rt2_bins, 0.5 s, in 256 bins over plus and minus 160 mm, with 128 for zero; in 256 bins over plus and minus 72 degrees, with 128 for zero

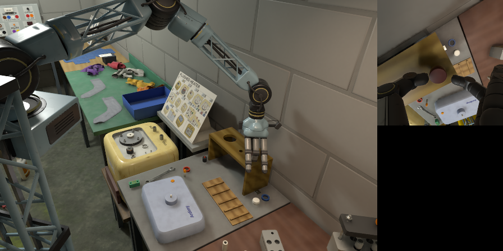R 497 -692 179, -9 -2 -100, -98 -17 9, 48, tips 0 -37 158, 30 122 159, 0 35 160, -30 125 157. Camera -456 -644 878, 83 19 -52, 23 -97 0

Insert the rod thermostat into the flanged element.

0 129 129 115 128 128 129 175 128 128 128 128 128 128 128 128 128 128 128 128
